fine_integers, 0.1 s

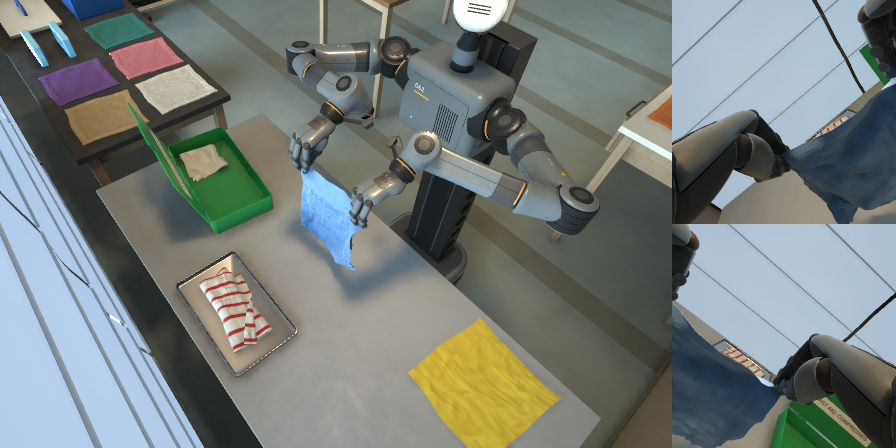R 567 -52 316, 34 2 -94, 94 3 34, 0, tips 14 45 123, 24 50 125, 6 52 126, -13 48 121. L 567 154 312, 34 -2 -94, -94 8 -34, 0, tips 12 -44 123, 24 -47 124, 6 -52 127, -13 -48 121. Base. Camera 1023 589 1106, -40 -45 -80, -77 64 3
56689,-5174,31587,20078,20654,3698,0,1438,4475,12277,2372,4995,12478,560,5156,12639,-1262,4768,12117,56651,15352,31227,-19518,21178,-3698,0,1225,-4396,12267,2351,-4744,12393,560,-5244,12689,-1263,-4774,12092,0,0,0

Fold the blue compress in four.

56692,-5175,31582,20079,20646,3696,0,2237,7957,10281,2176,2643,11193,560,3705,11802,-1315,4756,12119,56614,15360,31223,-19534,21166,-3691,0,2214,-7962,10244,2185,-2645,11224,560,-3560,11737,-1307,-4763,12094,-20,0,0
